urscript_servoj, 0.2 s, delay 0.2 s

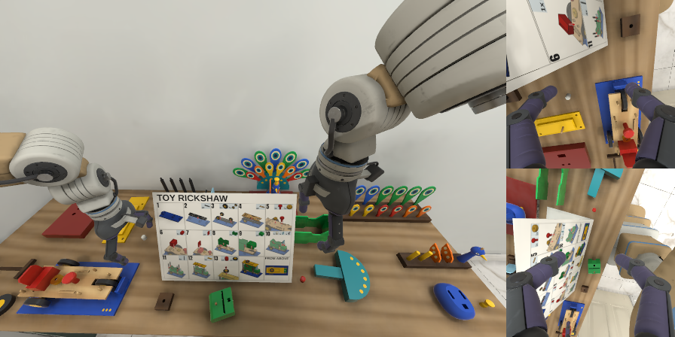R joints 136 22 -100 128 -67 37 16, 268 -150 1096, 0 0 -100, -100 -8 0, 64, tips 0 -41 146, 0 40 147. L joints 109 40 -117 111 -71 7 143, 368 288 930, 0 0 -100, -96 28 0, 89, tips 0 54 146, 0 -52 147. Torso joints 523. Base. Head -7 41. Camera 104 -10 1401, 75 -9 -66, -12 -99 0
servoj([2.3791, 0.3764, -1.7532, 2.2410, -1.1688, 0.6411, 0.2767]) # right
rq_move(125) # right
set_thumb([0.000, -0.041, 0.146]) # right
set_index([0.000, 0.040, 0.147]) # right
servoj([1.8960, 0.6940, -2.0388, 1.9337, -1.2373, 0.1284, 2.4938]) # left
rq_move(74) # left
set_thumb([0.000, 0.054, 0.146]) # left
set_index([0.000, -0.052, 0.147]) # left
set_torso([0.523])
set_base([0.000, 0.000, 0.0000])
set_head([-0.1240, 0.7137])

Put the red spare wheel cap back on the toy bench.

rq_move(124) # right
set_index([0.000, -0.053, 0.147]) # left
set_base([-0.002, -0.007, -0.0119])
